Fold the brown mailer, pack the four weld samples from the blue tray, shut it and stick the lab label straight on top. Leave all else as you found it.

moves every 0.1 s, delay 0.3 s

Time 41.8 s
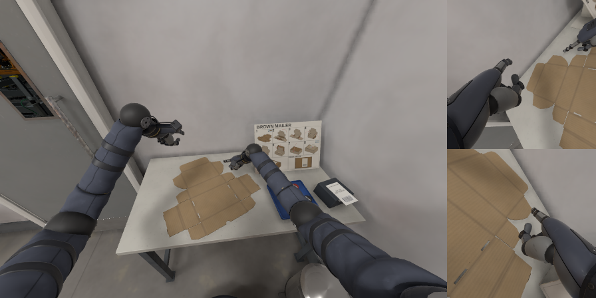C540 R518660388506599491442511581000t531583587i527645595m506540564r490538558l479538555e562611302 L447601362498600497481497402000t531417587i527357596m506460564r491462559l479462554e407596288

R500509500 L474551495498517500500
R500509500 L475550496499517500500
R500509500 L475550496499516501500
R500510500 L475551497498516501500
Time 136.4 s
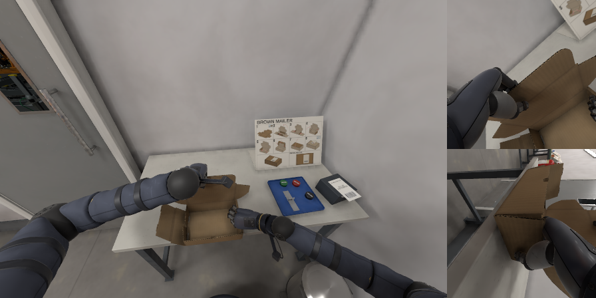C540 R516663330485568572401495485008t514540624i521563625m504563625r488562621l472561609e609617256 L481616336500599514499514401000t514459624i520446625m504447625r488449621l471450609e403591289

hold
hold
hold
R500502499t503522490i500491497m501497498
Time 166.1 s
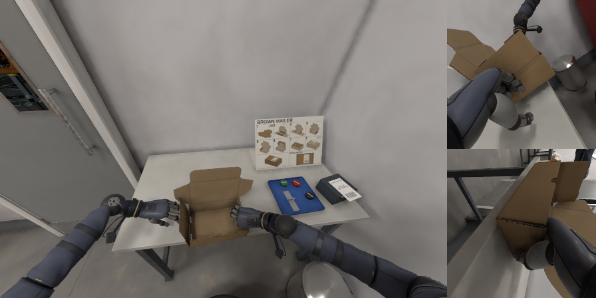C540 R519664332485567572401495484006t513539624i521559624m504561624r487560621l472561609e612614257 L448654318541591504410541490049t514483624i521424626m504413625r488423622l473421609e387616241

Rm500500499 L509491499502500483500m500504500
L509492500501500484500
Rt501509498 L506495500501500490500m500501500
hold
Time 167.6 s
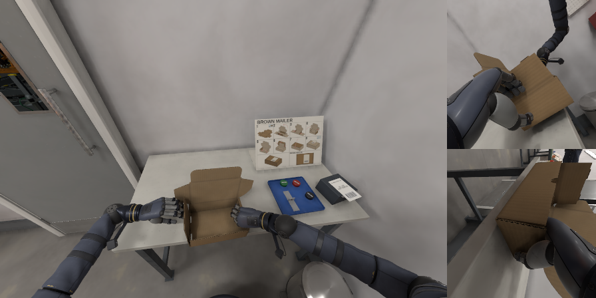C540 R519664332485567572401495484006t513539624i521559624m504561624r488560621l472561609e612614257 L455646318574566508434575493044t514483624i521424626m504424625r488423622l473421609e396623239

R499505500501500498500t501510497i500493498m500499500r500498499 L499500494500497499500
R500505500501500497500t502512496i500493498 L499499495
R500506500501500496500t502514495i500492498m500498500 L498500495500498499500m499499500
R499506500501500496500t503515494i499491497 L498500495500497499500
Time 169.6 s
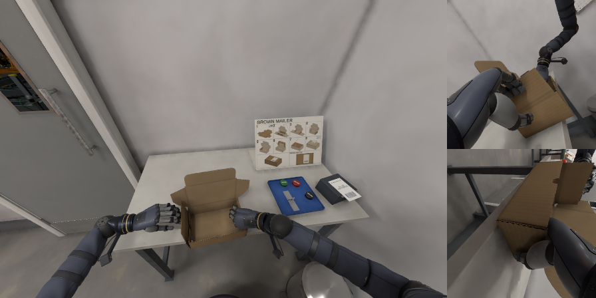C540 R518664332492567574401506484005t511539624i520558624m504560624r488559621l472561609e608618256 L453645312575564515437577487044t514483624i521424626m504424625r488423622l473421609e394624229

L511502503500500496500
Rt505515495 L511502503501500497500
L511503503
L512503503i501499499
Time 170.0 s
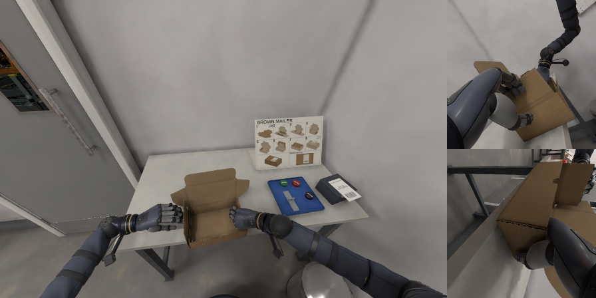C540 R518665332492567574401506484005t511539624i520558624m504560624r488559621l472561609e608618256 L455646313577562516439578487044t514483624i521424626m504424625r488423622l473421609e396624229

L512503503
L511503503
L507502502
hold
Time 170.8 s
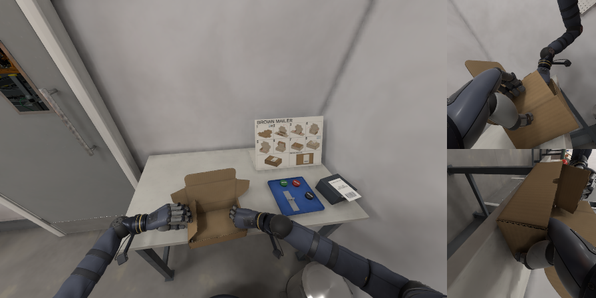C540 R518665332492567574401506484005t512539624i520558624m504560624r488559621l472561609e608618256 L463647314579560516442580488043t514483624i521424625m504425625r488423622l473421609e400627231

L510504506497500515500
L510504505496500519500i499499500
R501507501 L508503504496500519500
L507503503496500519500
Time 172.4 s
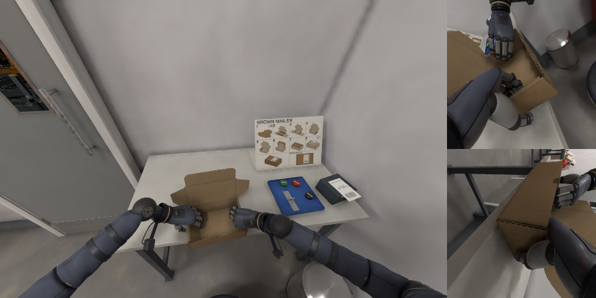C540 R518665332492567574401506484005t512539624i520558624m504560624r487559621l472561609e608618256 L466663316507599507402508480045t514483624i521423626m504422626r488423622l473421609e392618248

L499500504519500504500i500503499
L499500504519500504500
L498500505519500503500i500503500
L498500505519499503500i500503500
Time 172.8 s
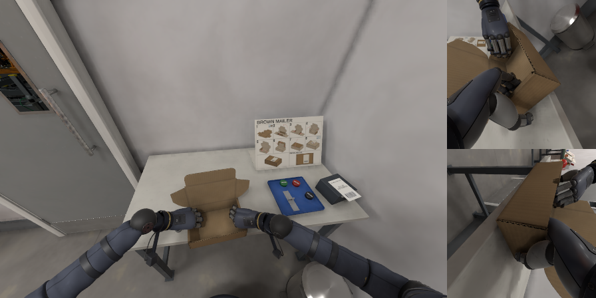C540 R518665332492567574401506484005t512539624i520558624m504560624r487559621l472561609e608618256 L465662318499594533402506481045t514483624i521422625m504424626r488423622l473421609e390618242

L499501504518499504500
L499501504518500504500i500504500
L499501505518500504500
L499501504511500502500
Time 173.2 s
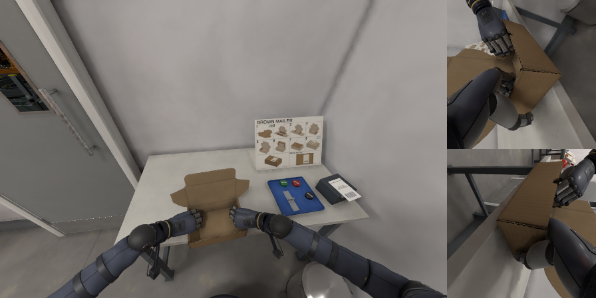C540 R518665332492567574401506484005t512539624i520558624m504560624r487559621l472561609e608618256 L464661321494581558402506482044t514483624i521423625m504424626r488423622l473421609e390620233

L499501502504500501500
L499501502
hold
Lt501493500i500499500m500505500r500505500l500507500
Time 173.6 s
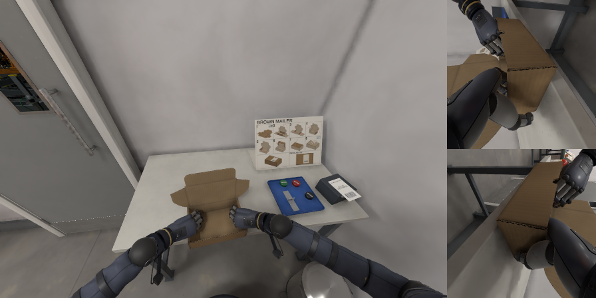C539 R518665332492567574401506484005t512539624i520558624m504560624r487559621l472561609e608618256 L464661322491567573402505483044t514483624i521424625m504424626r488423622l473421609e392622225

Lt500493501m499504501r498503501l499507500
Lt500493501i500503501m500507499r498507499l499507500
Lt501492501m500507498r499507498l500507500
Lt501491500m500507498r500507498l500507500
Lt502490499m500507497r500506499l500507499
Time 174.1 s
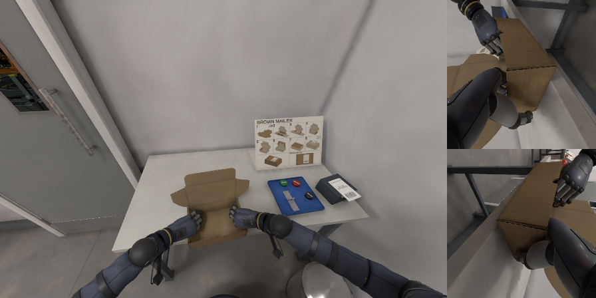C540 R518665332492567574401506484005t512539624i520558624m504560624r487559621l472561609e608618256 L464661322491567574402505483040t515479625i521422625m504427626r488426622l472425609e393622225

Lt502489499m500507498r500505499l500507499
Lt501491499i500502500m500507498r501505499l501506499
Lt501487497i500502500r501505499l501506499
Lt501486496i500502500r501505499l502506498
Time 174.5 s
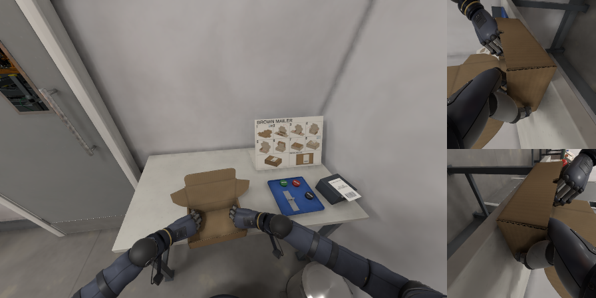C540 R518665332492567574401506484005t512539624i520558624m504560624r487559621l472561609e608618256 L464661322491567574402505483027t516470625i521424626m503431625r486434620l472434609e393622225

Lt500486496i500502500r501505499l502506498
Lt499486496l502505498
Lt499486496l502505499
L501501501t499498499i500508499m501499501r500496502l498497503
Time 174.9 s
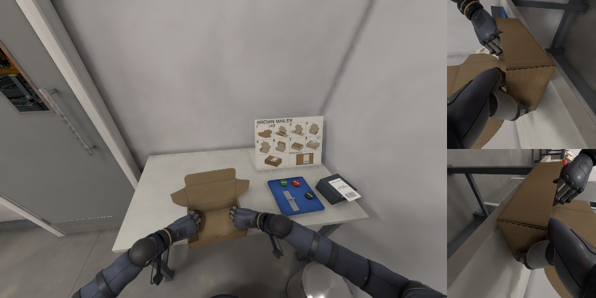C540 R518665332492567574401506484005t512539624i520558624m504560624r487559621l472561609e608618256 L464661322491567574402505483019t516464625i521426626m503433625r487439619l473443607e393622225

L501503501i500510499l498497504
L500506501t500491498i499506499m501501500r501498501l498492503
L499508501t502477492i499510497m501505498r501501500l500491501
L498510501t504466485i499515495m500507497r501503499
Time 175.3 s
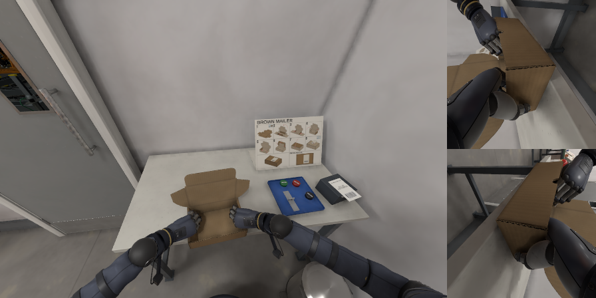C540 R518665332492567574401506484005t512539624i520558624m504560624r487559621l472561609e608618256 L464661322491567574402505483018t515464625i522428626m503433625r487439620l475448606e393622225

L499512501t506464483i500518495m500508497r500503499
L499514501i500518495
L499516501t506466484i500519494
L499518501
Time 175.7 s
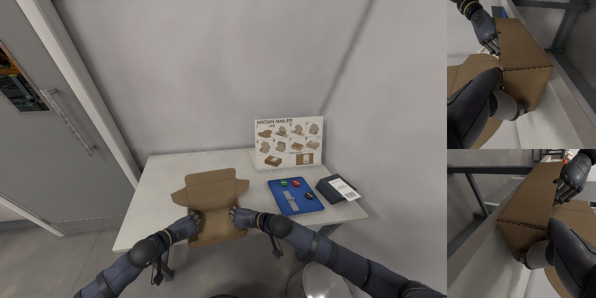C539 R518665333492567574401506484005t512539624i520558624m504560624r487559621l472561609e608618257 L464662323491566575402506483017t514463625i520430626m504433625r488437621l473437610e393623225

L498520501
L498522501
L498522501
hold
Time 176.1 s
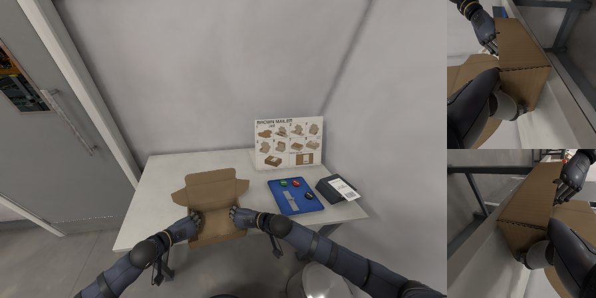C539 R518665333492567574401506484005t512539624i520558624m504560624r487559621l472561609e608618257 L464663323492565576402507483016t512463625i519430625m503433625r487437621l473436610e393623225

hold
L498522501495500502500
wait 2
L498523501
hold
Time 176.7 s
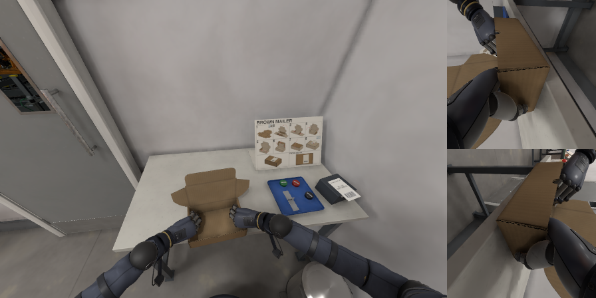C539 R518665333492567574401506484005t512539624i520558624m504560624r487559621l472561609e608618258 L464663323492564576402508483017t511463625i519430625m503433625r487436621l473436610e393623225

hold
L498524501
hold
hold
L498525501
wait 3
L498524501t508470487i502517496m501508498r501503499
Lt508472489i502516497m501507498r501502500
Lt508474490i502515497
Lt508475491i502514497
Lt508476491i502514497m501506498
L498522502t508477492
Li502513497
Lt508478492
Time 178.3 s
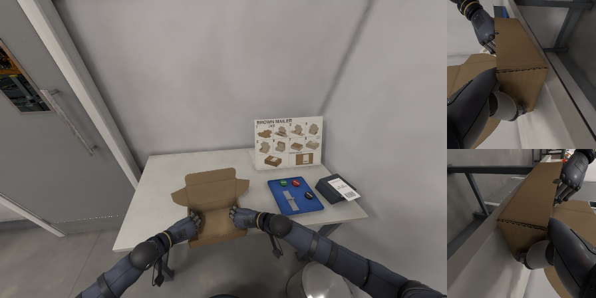C539 R518665333492567574401506484005t512539624i520558624m504560624r487559621l472561609e608618258 L464663323492565576402508483018t509463625i519429625m503432625r488435622l473436610e393623225

hold
hold
L497521501t508478493m501506499
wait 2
L497516501t509470488i501517496m501508498r500503499
L497511501t510466485i501519495m501509497r500504499
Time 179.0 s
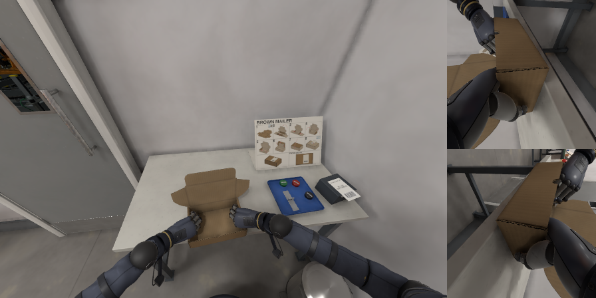C539 R518665333492567574401506484005t512539624i520558624m504560624r487559621l472561609e608618257 L464664323492565576402508483018t509464625i520429625m503432625r488436622l473436610e393623225

L498507501t510465484i501520495
L498502501
L499498501
L499495501
Lt506468485r500504499
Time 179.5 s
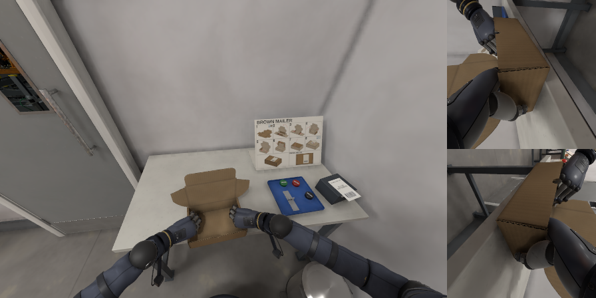C539 R518664332492567574401506484005t512539624i520558624m504560624r487559621l472561609e608618257 L463663322492566575402507483017t510463624i520429625m503432625r488436622l473436610e393622224

L501498501
Lt505470485i499513495r500505499
hold
Li499510497m501504499r501505499
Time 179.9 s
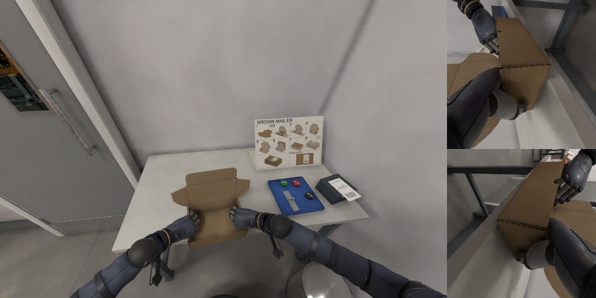C540 R518664332492567574401506484005t512538624i520558624m504559624r487559621l472561609e608618256 L463661322491567574402505483010t512459624i521434625m504435624r488436621l473436610e392622225

Lt504472486i499508498
Lr501505498
hold
hold
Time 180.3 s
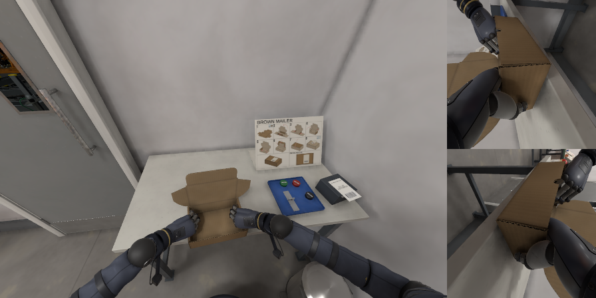C540 R518665332492567574401506484005t512538625i520558624m504559624r487559621l472561609e608618256 L463661322490567573402505482006t512458624i521438624m504437624r488437621l473436610e392622225

L502502500
L502504501
L502505501t503472486
L503505501r500504499
Li500509497
hold
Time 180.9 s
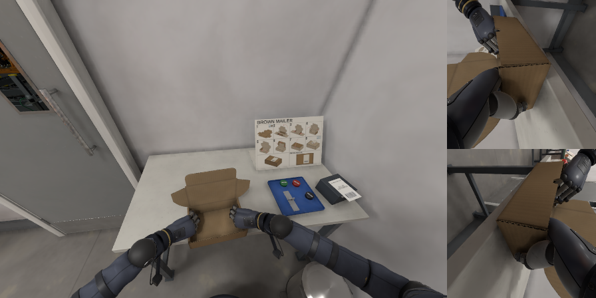C540 R518665332492567574401506484005t512538625i520558624m504559624r487559621l472561609e608618256 L463662322490567573402505482006t512458624i520438624m505437624r488438621l473436610e392622225

hold
L500502500
L498500499i500508497
L497499499r501505498
L496498500t503473486i500509497
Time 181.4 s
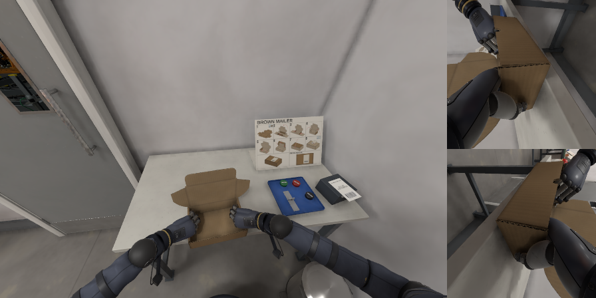C539 R518665332493567574401506484005t512538625i520557624m504559624r487559621l472561609e608618256 L463663322490567573402505482005t511458624i521438624m505437624r488438621l473436610e392622225

L496498500t502474487
Lt502474487i499510497m500506498l500503499
L497501501
L497502501
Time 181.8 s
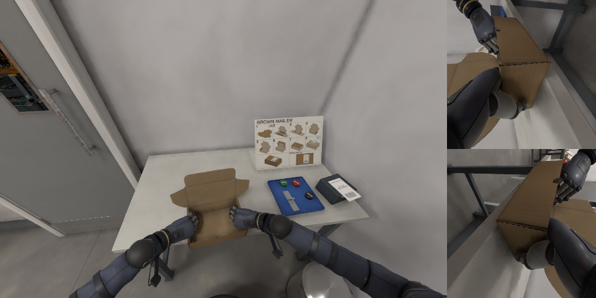C540 R517664332492567574401506484005t512539624i520558624m504559624r487559621l472561609e608618256 L462662321490568573402505482004t512456623i521437624m505437624r488437621l473435610e391621224

L498503501t501474487
L498504501
hold
hold
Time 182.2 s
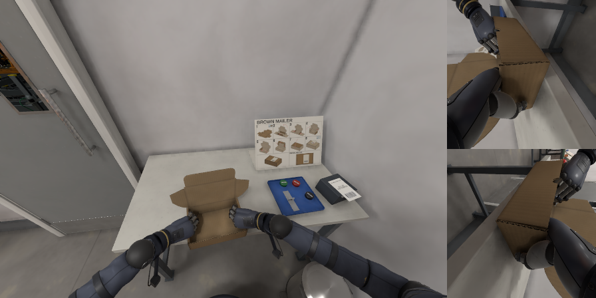C540 R517665332492567574401506484005t512539624i520558624m504560624r487559621l472561609e608618256 L461663321490568573402505483004t512456623i521437624m505437624r488437621l473436609e391621224

hold
Ll502502500
L497504501
L497506501
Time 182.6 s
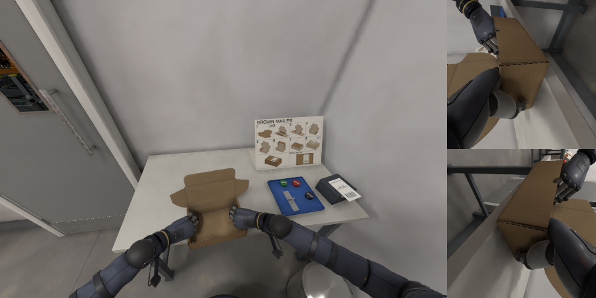C540 R517665332492567574401506484005t512539624i520558624m504560624r487559621l472561609e607618256 L461663321491568573402505482004t511456623i520437624m504437624r488437621l473436609e391621224

L497509501
L497510501
L497512501
L497514502
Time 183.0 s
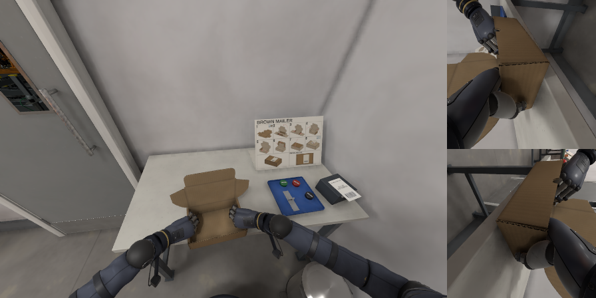C539 R517665332492567574401506484005t512539624i520558624m504560624r487559621l472561609e607618256 L461663322491568573402505482004t511456623i520437624m504437624r488437621l474436609e391621225

L497516502t508472486i500512496r500502500l499501499
L497518502
L497519501
hold
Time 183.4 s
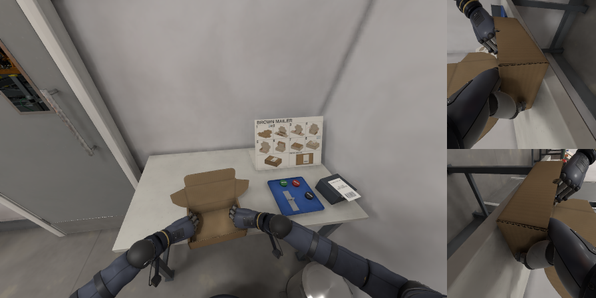C539 R517665333492567574401506484005t512539624i520558624m504560624r487559621l472561609e607618257 L462663322491568573402506482004t510456623i520438624m504437624r488437621l474436609e391621225

hold
hold
R501506501t504513496i500494498m500499499r501500500 L497514502t508477490i500509497m500504499l500501500
Rt504512496 L497511502t508481492i500506498m500503499
R501505501i500495498 L497507502t507484493i500505498m500502499r500502500
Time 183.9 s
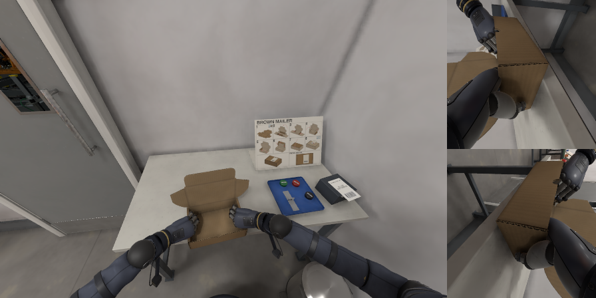C539 R517665333492566574401506484005t512539624i520558624m504560624r487559621l472561609e607618257 L462664322491568573402507482004t510456623i521438624m504437624r488436621l472435609e391621225

R501504502t504511497i500494498 L497505503t507486495i500504499
R499504509500501499500t504510497 L496505511502502501500t506487496m500502500l500501500
R497505517500503499500m500499500 L494505519502503501500t505488496i500504499
R495505522500504499500 L493506523501504501500t505489496m500502500
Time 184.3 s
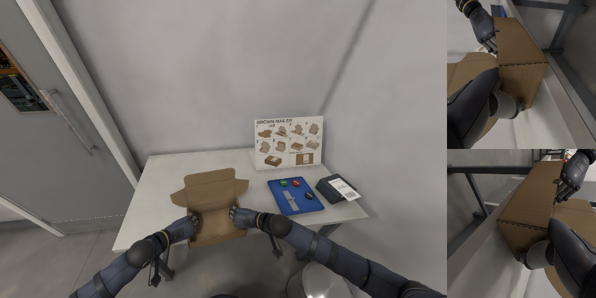C539 R517664332492567574401506484005t512539624i520559624m504560624r488560621l472561609e607618257 L461663322491568573402506482005t511456623i521437624m504436624r488436622l473435609e391621225

R495505523500504499500 L493506524500504500500i499504499
R496505522500504500500 L493507523500504500500t504490496i499503499m500501499
R496506521500504500500 L493507523501504500500
R498506514 L493507523501504500500
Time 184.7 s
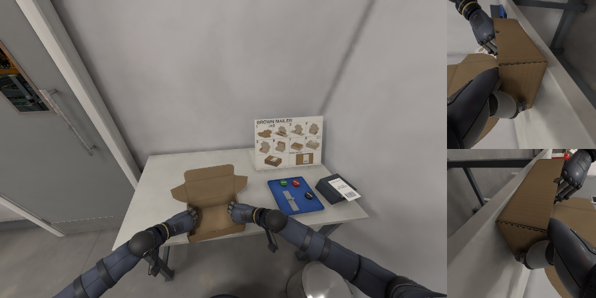C539 R516665339496567574401507488005t512539624i521558624m504560624r488560621l472561609e604620259 L460663329493568573401505486005t511457623i521437625m504436625r488436622l473435609e389619231

L494507521501504500500
L495507514t504490497
R501505502 L496507507
Lt503491497
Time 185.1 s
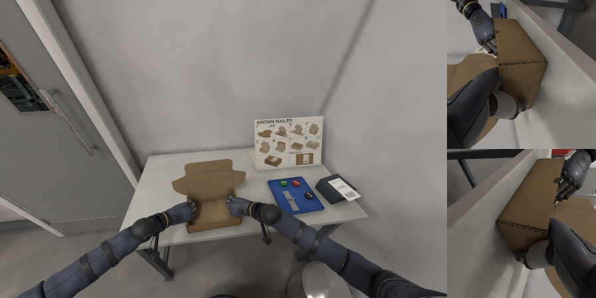C539 R515665345498566575401506492005t512539624i521558624m504560624r488560621l472561609e599623263 L458663338496568573401506490005t511457623i521437624m504436624r488436622l473435609e386614242

Rt503510497
R500501502 L500501502500500500500
hold
hold
